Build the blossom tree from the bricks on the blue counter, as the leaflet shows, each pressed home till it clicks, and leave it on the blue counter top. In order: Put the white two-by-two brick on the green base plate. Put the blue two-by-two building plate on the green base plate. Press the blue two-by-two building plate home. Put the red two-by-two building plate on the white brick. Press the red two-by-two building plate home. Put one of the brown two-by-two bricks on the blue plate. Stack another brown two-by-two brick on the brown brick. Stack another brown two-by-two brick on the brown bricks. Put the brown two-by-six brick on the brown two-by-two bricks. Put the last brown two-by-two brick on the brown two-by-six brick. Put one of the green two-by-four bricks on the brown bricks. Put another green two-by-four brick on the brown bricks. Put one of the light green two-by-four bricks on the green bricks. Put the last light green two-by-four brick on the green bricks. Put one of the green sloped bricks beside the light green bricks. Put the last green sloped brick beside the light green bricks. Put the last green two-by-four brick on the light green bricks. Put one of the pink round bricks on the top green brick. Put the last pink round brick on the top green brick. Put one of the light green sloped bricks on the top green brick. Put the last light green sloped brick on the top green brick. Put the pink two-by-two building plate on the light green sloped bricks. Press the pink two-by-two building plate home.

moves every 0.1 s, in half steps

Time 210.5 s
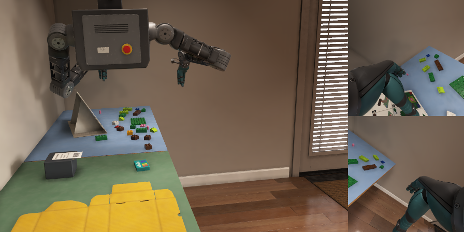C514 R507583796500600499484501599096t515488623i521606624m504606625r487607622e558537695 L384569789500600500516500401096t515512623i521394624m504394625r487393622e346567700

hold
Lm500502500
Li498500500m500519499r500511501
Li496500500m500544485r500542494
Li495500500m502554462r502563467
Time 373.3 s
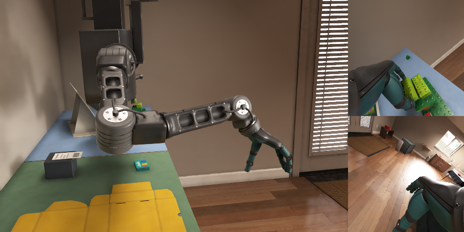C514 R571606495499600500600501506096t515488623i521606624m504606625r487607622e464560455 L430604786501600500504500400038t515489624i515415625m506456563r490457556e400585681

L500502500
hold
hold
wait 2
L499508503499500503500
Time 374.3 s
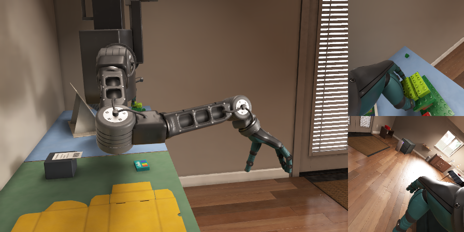C514 R571606495499600500600501506096t515488623i521606624m504606625r487607622e464560455 L430609786499600499504499400038t515489624i515415625m506456563r490457556e400586681

L504514502
L504510502
L504508502
L501506502
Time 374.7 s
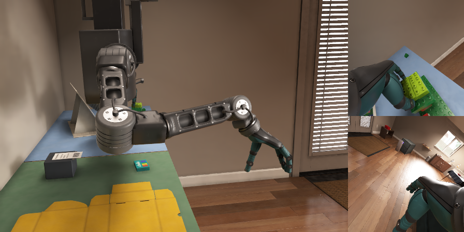C514 R571606495499600500600501506096t515488623i521606624m504606625r487607622e464560455 L431610787499600500505500400038t515489624i515415625m506456563r490457556e401586681

hold
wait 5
L500510496t503475496i502524497m500500501
L499518494t504462491i503537492
L499524491t504460489i504539490
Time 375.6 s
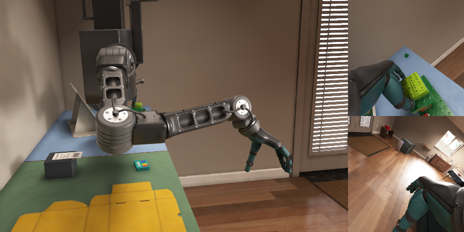C514 R571606495499600500600501506096t515488623i521606624m504606625r487607622e464560455 L430611787499600500505500400038t515488624i515416625m506456563r490457556e401587680

L501528490t504459488i504541489m500499500
L500530488t504459489
L499532487
Lt504459489
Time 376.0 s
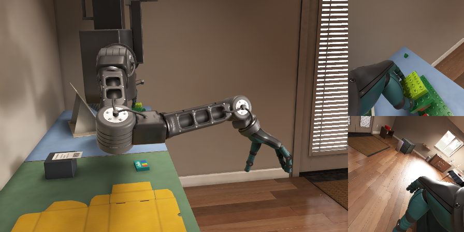C514 R571606495499600501600501506096t515488623i521606624m504606625r487607622e464560455 L431612787500600501504501400037t514487624i513416625m506455563r490457556e401587679

hold
hold
L497522490t502479497i503522498
L497514495t501500500i500501500
L498506497t500502500i500498500
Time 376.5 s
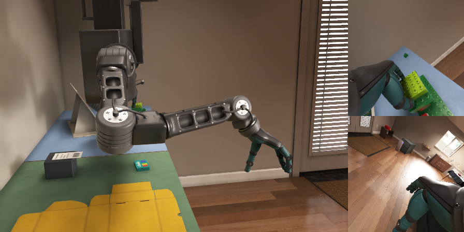C514 R571606495499600500600501506096t515488623i521606624m504606625r487607622e464561455 L431612787499600500504500400039t514488624i513414625m506455563r490457556e401587680

L498500501t500504500i500497500
L499494503t500513500i500491500m500501503r500501502
L499488503t501511500i502490500m500501506r500501505
L500468500500496500500t501507500i502497500m500502507r500501505
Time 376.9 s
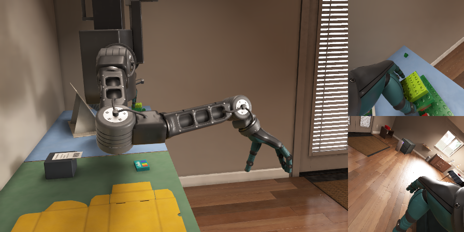C514 R571606495499600500600501506096t515488623i521606624m504606625r487607622e464560455 L431611787499600499505499400055t514499624i514404625m506456568r490459560e401587681

L500444493499490503500t501492500i502508500m500501508r500501508
L503438458500466507500t501486500i501513500e497496502
L503446421498442513500t501487500i501513500e503508486
L505470396497426514500t501495500i501506500r500500501e515518482
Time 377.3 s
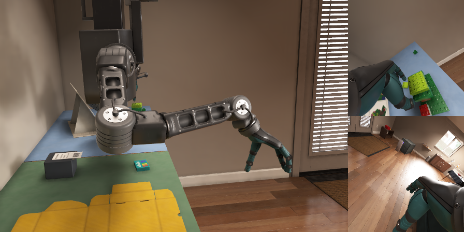C514 R570606495499600500600501506096t515488623i521606624m504606625r487607622e464560455 L431599776494600498532500405034t515487624i515418625m506457574r490459566e401587681

L506490398495424515500t501484498i501518498m500500498r500500498e522520489
L504504430495444510500t500497500i500505500m500499500r500500499
L500508462497468507500t501485498i501516498m500500498r500500498
L500510481496482505500t499507501i499493501m500500501r500500501
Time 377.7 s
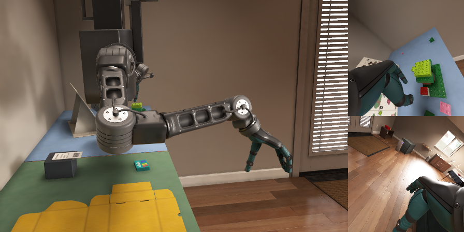C514 R571606495499600500600501506096t515488623i521606624m504606625r487607622e464560455 L431600764490599494561501421016t516475623i516432624m506457573r490459565e405590679

L501510483497484502500
L502510485497484502500
L499506491501486502500e555534487
L498506492501486502500e623566472
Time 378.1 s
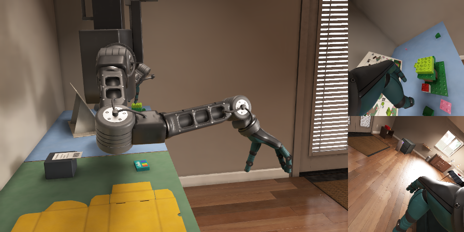C514 R570606495499600500600501506096t515488623i521606624m504606625r487607622e464560455 L431601762489599492569502428031t515485624i515422625m506457574r490459566e409593678

L503512482497484502500e664572461
L504516476493484504500e623544472
L501514478496486505500e564518482
L496528479495472508500e552512485
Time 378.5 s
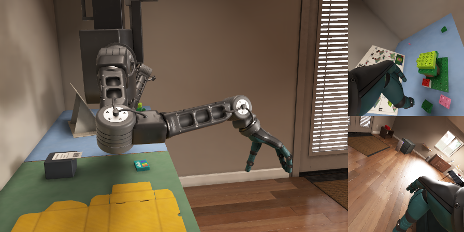C514 R570606495499600500600501506096t515488623i521606624m504606625r487607622e464560455 L431603757489599488577501436031t515485624i515421625m506457574r490459566e433602673

L498560471492448507500e589514481
L503590470488432507500e622508485
L503604477488430507500e631496495
L500594488490444506500e611486505
